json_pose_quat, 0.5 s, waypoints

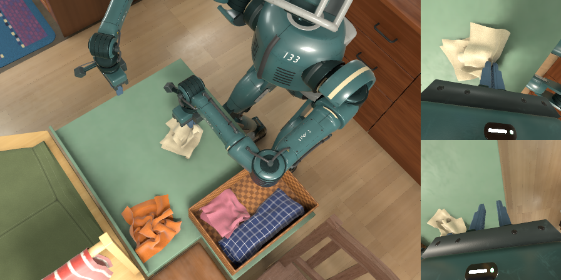R 518 -257 111, 0 0 -100, 0 -100 0, 25. L 381 -46 44, -1 0 -100, -100 -3 1, 4. Base. Camera 734 437 1212, -28 -31 -91, -79 61 4
{"right": {"position": [0.518, -0.257, 0.111], "rotation": [0.001, 1.000, -0.002, -0.002], "gripper": 0.025}, "left": {"position": [0.381, -0.046, 0.044], "rotation": [0.003, 0.719, -0.695, -0.001], "gripper": 0.004}, "base": [0.000, 0.000, 0.000]}

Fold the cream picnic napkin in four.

{"right": {"position": [0.518, -0.257, 0.112]}, "left": {"position": [0.389, -0.037, 0.035], "rotation": [0.003, 0.802, -0.597, -0.002], "gripper": 0.006}}
